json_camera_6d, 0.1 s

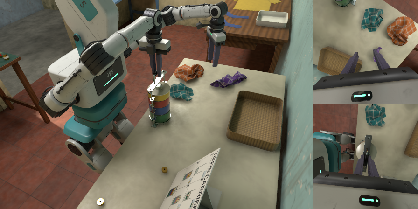R 1 -146 1019, 7 75 66, 91 23 -36, 15. L 294 -229 1145, 7 74 66, -16 -65 74, 60. Base. Camera 855, -6 -75 -66
{"right": {"position": [0.001, -0.146, 1.019], "rotation": [0.420, -0.624, 0.659, 0.905, 0.234, -0.355], "gripper": 0.015}, "left": {"position": [0.294, -0.229, 1.145], "rotation": [-0.984, 0.157, -0.079, -0.163, -0.649, 0.743], "gripper": 0.060}, "base": [0.000, 0.000, 0.000]}

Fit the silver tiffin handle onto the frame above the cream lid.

{"right": {"position": [0.001, -0.142, 1.022], "rotation": [0.421, -0.623, 0.659, 0.905, 0.234, -0.356], "gripper": 0.000}, "left": {"position": [0.294, -0.229, 1.145], "rotation": [-0.984, 0.157, -0.079, -0.163, -0.649, 0.743], "gripper": 0.060}, "base": [0.000, 0.000, 0.000]}
